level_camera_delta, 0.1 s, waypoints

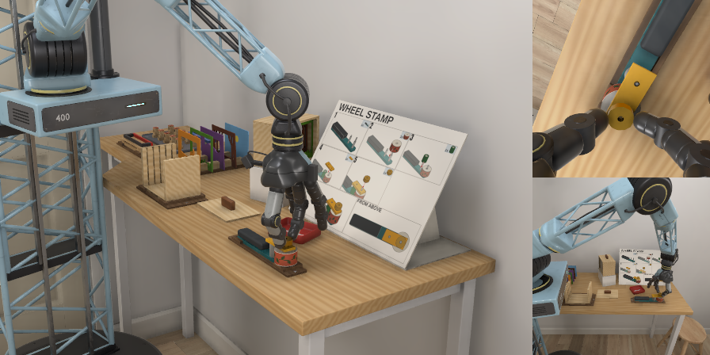R 41 532 1323, 0 100 0, 54 0 84, 25, tips 0 -25 176, 30 94 176, 0 23 178, -30 94 176. Base. Camera 609, 0 30 95, 100 0 0

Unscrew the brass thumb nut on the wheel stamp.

R500494502500587500507t500496500i500507497m500504500r500506497 B501500500
